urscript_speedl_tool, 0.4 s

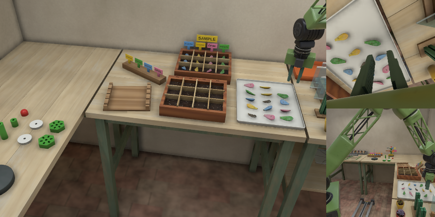R 573 734 1184, 0 100 0, 92 0 -40, 27. Base. Camera 831, 0 60 80, 100 -1 0

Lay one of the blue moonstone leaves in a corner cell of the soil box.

speedl(in_tool([-0.053, -0.101, 0.032, 0.09, -0.01, -0.91]), a=5)
rq_move(189)
set_base([0.000, 0.000, 0.000])
